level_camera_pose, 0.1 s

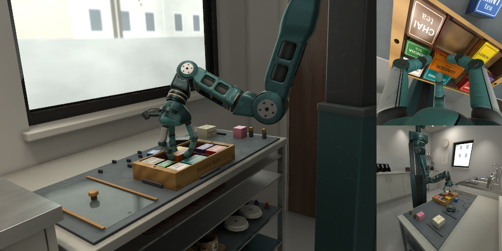R -51 304 961, 1 100 0, 68 -1 74, 37, tips 0 -26 152, 24 14 152, -24 14 152. Base. Camera 381, -1 22 97, 100 6 0
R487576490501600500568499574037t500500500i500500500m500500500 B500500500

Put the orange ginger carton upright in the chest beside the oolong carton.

R487577490500600500568499574039t500499500i501500500
